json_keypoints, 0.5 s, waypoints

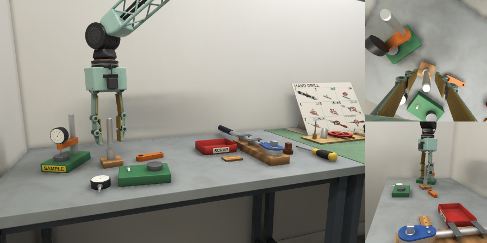R 827 -644 105, -1 1 -100, -93 -38 0, 64. Camera 835 293 317, -28 -94 -18, -96 29 -1
{"arm": {"points": [828.0, -645.2, 224.6, 866.3, -628.2, 104.5, 788.0, -660.0, 104.7]}}

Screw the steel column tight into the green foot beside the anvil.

{"arm": {"points": [826.9, -644.6, 176.5, 866.0, -628.3, 56.5, 787.8, -660.1, 56.4]}}
